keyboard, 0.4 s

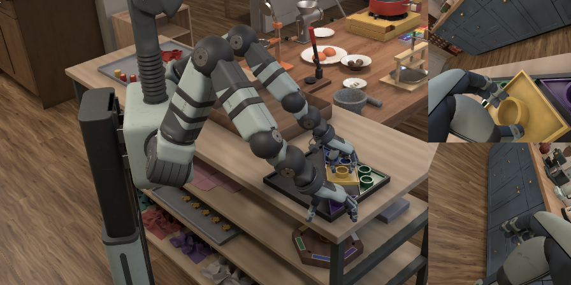R 199 835 976, 0 100 0, 100 0 10, 81, tips 13 -10 103, 18 89 104, 3 90 105, -11 90 102. L 301 956 1323, 0 100 -2, -100 0 2, 33, tips 13 -16 104, 20 -61 105, 5 -61 105, -8 -36 47. Base. Camera 1039, -5 53 85, 100 9 0

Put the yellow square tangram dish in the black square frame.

L> d1 f17 w1 x15
